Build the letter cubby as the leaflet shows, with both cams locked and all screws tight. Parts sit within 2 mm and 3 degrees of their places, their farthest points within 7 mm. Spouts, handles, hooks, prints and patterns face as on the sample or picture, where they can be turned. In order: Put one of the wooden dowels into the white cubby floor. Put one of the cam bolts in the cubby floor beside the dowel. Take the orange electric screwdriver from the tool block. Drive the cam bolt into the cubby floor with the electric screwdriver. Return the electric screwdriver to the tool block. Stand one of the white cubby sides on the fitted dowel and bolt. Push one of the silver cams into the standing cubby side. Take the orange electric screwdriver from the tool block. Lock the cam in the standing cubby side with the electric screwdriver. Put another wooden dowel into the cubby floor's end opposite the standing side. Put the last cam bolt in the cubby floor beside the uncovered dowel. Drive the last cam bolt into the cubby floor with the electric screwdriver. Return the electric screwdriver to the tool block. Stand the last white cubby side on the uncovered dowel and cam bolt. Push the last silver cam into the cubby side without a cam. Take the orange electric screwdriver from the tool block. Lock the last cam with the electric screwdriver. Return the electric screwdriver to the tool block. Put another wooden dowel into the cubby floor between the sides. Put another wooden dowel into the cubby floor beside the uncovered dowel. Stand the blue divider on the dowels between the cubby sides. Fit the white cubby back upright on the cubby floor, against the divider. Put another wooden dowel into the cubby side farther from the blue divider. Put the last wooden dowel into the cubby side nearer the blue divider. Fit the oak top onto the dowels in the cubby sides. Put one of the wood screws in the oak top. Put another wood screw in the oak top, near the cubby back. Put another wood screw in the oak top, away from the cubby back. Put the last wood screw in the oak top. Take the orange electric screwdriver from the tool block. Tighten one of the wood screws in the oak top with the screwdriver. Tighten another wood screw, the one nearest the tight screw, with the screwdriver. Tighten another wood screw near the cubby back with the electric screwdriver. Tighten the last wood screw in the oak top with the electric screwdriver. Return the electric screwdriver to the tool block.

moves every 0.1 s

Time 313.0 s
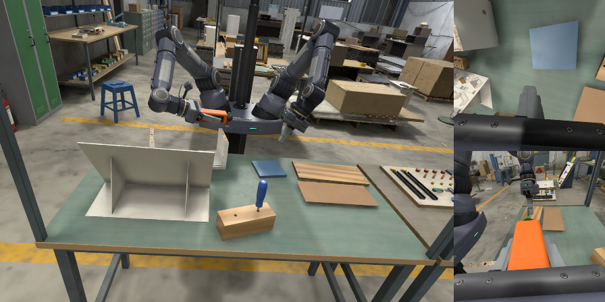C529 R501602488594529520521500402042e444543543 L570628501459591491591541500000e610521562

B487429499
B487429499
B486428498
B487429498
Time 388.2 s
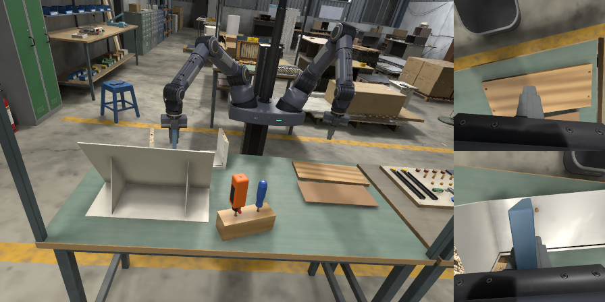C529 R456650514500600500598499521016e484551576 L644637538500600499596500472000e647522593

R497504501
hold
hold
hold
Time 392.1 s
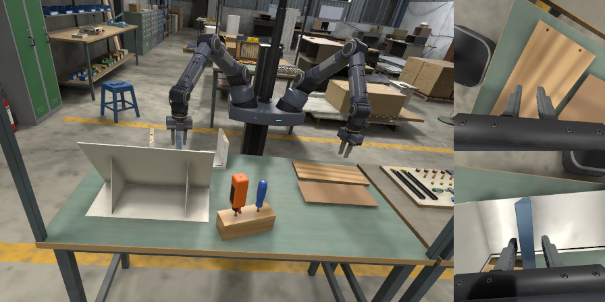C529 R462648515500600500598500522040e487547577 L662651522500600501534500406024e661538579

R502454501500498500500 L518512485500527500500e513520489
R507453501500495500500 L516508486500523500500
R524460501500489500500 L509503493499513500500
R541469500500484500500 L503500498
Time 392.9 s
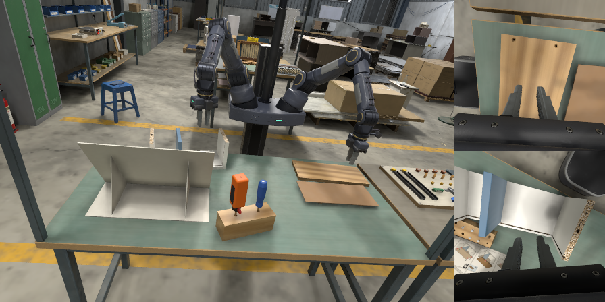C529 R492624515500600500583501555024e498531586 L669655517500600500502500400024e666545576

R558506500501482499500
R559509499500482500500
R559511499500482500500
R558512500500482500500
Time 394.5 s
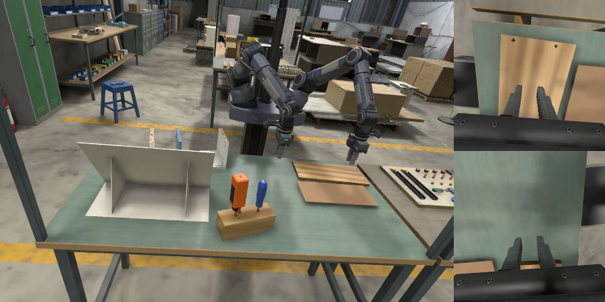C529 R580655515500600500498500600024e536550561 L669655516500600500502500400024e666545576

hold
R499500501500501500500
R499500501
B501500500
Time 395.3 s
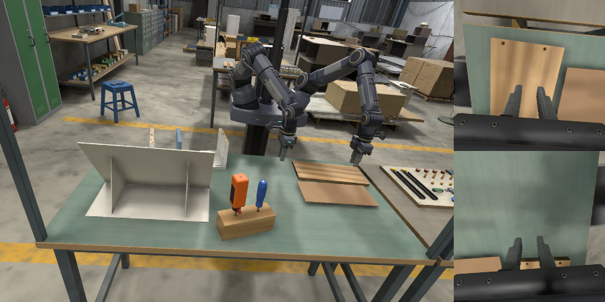C529 R583655508500600500498500600024e539551553 L672655509501600500502500400024e669545568

B551521499
B553521499
B551520500
B545518500
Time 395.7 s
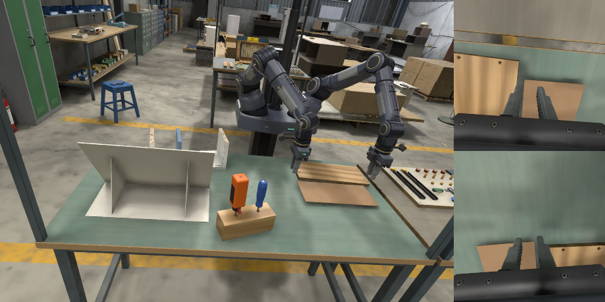C529 R593655485500600500498500600024e548550531 L681656486500600501502501400024e678545545

B535514500
B523509500
hold
hold
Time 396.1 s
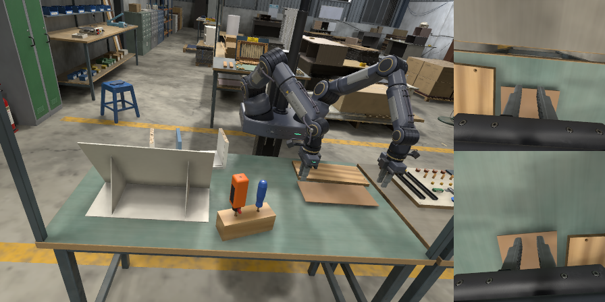C529 R597655474500600500498500600024e553550521 L686656475500600501502501400024e683545535

hold
hold
hold
hold
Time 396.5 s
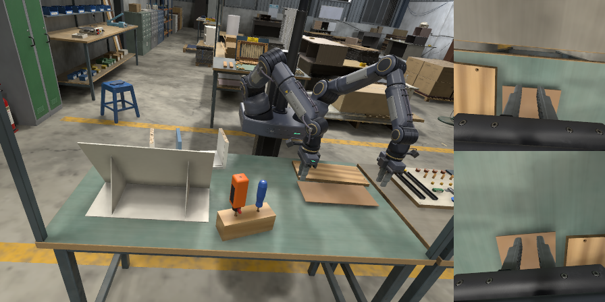C529 R597655474500600500498500600024e553550521 L686655476500600500502500400024e683545535

hold
R499499500
R498500495
R498500491
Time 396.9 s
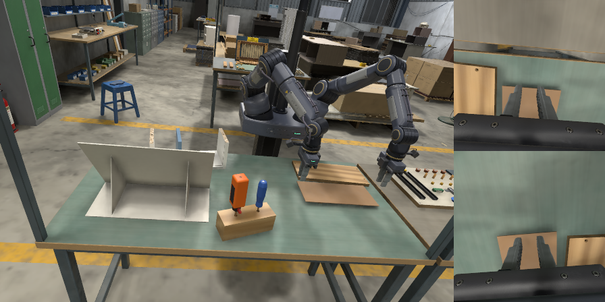C529 R597655474500600500498500600024e553551520 L686655476500600500502500400024e683545535

R498499493
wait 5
R499500501
hold
hold
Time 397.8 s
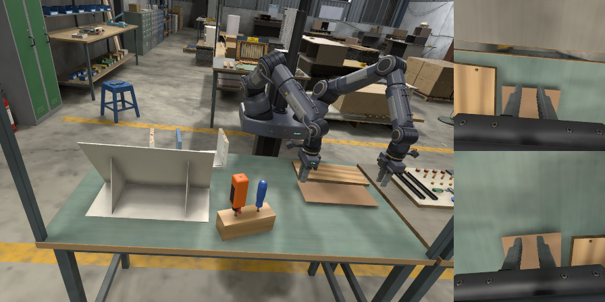C529 R597655471500600500498500600024e553552520 L686655476500600500502500400024e683545535

hold
R500510503500500500540 L499510500500500500540
R501521504500500500540 L498521499500500500540
R501528504500500500540 L498528499500500500540
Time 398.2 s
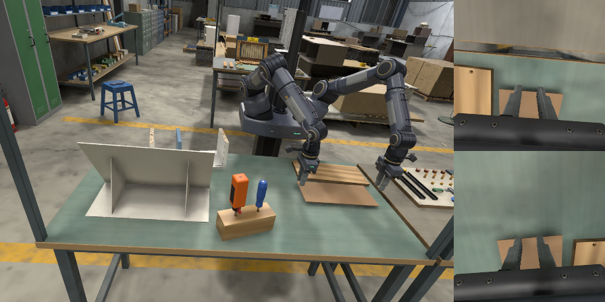C529 R597661472500600500498500600031e554554518 L685661475500600501502501400024e683548533

R501527504499500500540 L498526499499500500540
R500525504499500500540 L498524500499500500540
R501521502500500500540 L498520501499500500540
R500516501500500500540 L499516501500500500540
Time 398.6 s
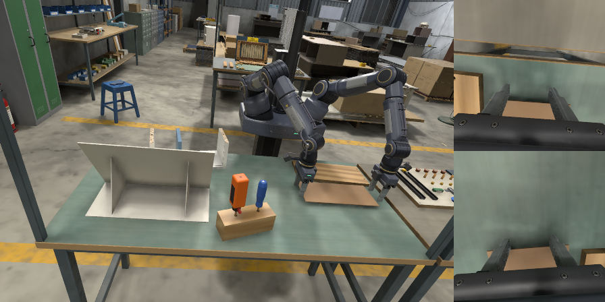C529 R598672473500600500498500600064e556560516 L685672475500600500502500400064e683555529

R500511501 L499511501500500500540
R501505501 L497504501
R503501501 L495500501
R504500502500500499500 L494500501
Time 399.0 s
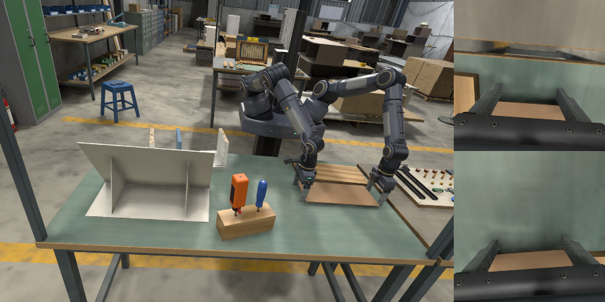C529 R598674473500600500498500600104e558563515 L684674475500600500502500400097e683557528

R505500502500501498500 L495500502500500501500
R506500502500501498500 L495500502500500502500
R507500501500500498500 L493500502
hold
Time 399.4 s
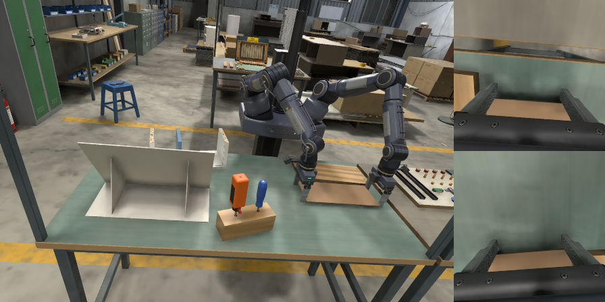C529 R599674473500600500498500600104e557563515 L683674475499600500502500400104e683557528

hold
R506494501 L493493502500500502500
R506487502 L492487502
R501480503 L488481503
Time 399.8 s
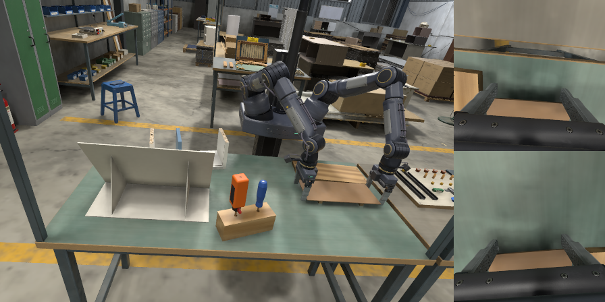C529 R598670474500600500498500600104e556560516 L683670475499600500503500400104e683553530

R495476504500500498500 L482477506500500501500
R486473505500499498500 L473474509500499501500
R478471508500499498500 L464472513500499501500
R473471510500499498500 L459471515500498502500
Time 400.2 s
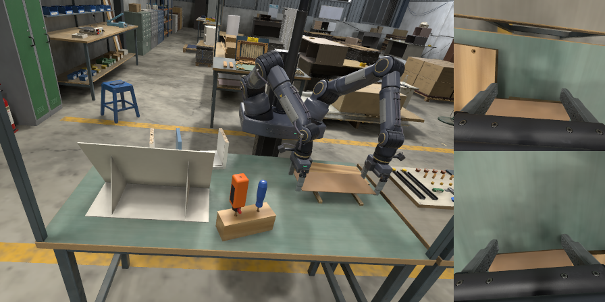C529 R589661476501600500496500600104e549552519 L674660479499600500505500400104e679546533

R472473510500499498500 L458474516
R471475510500499498500 L458476515500499502500
R470476511500499498500 L457477516500498501500
R470478511500498498500 L456478516
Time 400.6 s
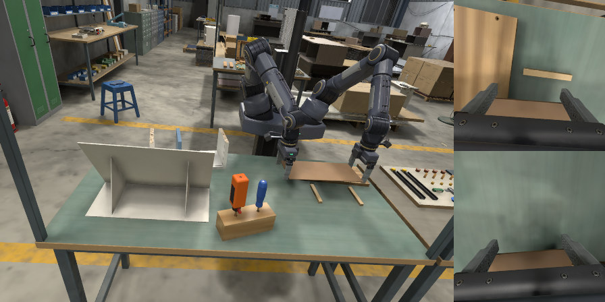C529 R574651479501600500492500600104e537543526 L658650485499600500508500400104e672536538

R470478511 L456478516500498502500
R470479512500499499500 L456480516
R469480512500499499500 L456481517500498502500
R469481512500498499500 L455481517
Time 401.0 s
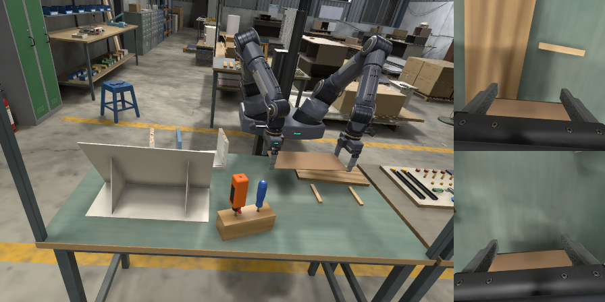C529 R558643483501600500490500599104e526536535 L642643492499600500511500401104e665529543

R469482512 L455481516499498501500
R469483512500498498500 L455482516
R468483512 L454483516499498502500
R469484512500498499500 L454485517
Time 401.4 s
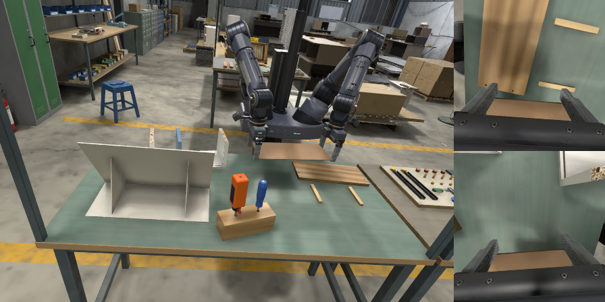C529 R541636487501600500487500599104e517531545 L625636498500600500514500401104e657524547

R469486512 L455485516499498502500
R469487513500498499500 L454486516
R467488514 L452487517500498502500
R467489514501498498500 L452488518
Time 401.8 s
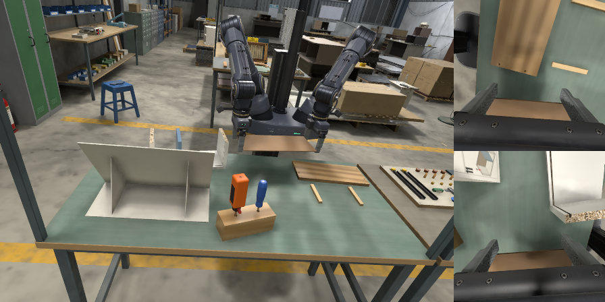C529 R524631492501600500484501599104e511528554 L608631505500600500516500401104e649522550

R468491513501498498500 L453490517499498503500e477497506
R468493513 L453492516499498503500
R467495513501498499500 L452493517
R468497513 L453496517499498502500
